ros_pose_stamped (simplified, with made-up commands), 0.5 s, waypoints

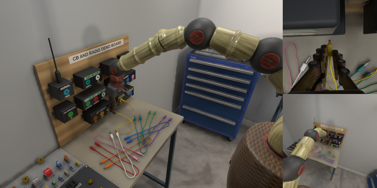R 834 170 114, 19 2 -98, 11 -99 0, 10. Camera 158 736 743, 55 -66 -52, -77 -64 1
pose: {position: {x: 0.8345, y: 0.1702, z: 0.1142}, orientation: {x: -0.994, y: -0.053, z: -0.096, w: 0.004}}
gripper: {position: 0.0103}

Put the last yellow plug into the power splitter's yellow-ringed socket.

pose: {position: {x: 0.8368, y: 0.1701, z: 0.1131}, orientation: {x: -0.994, y: -0.053, z: -0.096, w: 0.004}}
gripper: {position: 0.0000}
